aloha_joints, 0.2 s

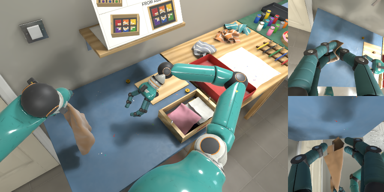R joints 108 94 -64 119 139 -55 -139, 454 -120 139, 0 76 -64, -100 0 1, 38, tips 0 -28 145, 12 27 147, -12 27 147. L joints 154 75 -65 111 -78 97 -1, 476 127 348, 58 -16 -80, 15 -94 30, 0, tips 0 6 146, 12 -5 147, -12 -3 147. Torso joints 314. Base. Camera 22 136 862, 50 -38 -78, -57 -82 3
[2.684, 1.312, -1.126, 1.945, -1.355, 1.685, -0.015, 0.00, 0.000, 0.006, 0.146, 0.012, -0.005, 0.147, -0.012, -0.003, 0.147, 1.886, 1.636, -1.120, 2.069, 2.423, -0.952, -2.423, 0.30, 0.000, -0.028, 0.145, 0.012, 0.027, 0.147, -0.012, 0.027, 0.147, 0.314, 0.000, 0.000, 0.000]

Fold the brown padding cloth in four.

[2.684, 1.312, -1.126, 1.945, -1.355, 1.685, -0.015, 0.00, 0.000, -0.020, 0.130, 0.012, 0.014, 0.136, -0.012, 0.017, 0.136, 1.886, 1.637, -1.120, 2.069, 2.423, -0.951, -2.423, 0.30, 0.000, -0.028, 0.145, 0.012, 0.027, 0.147, -0.012, 0.027, 0.147, 0.314, 0.000, 0.000, 0.000]
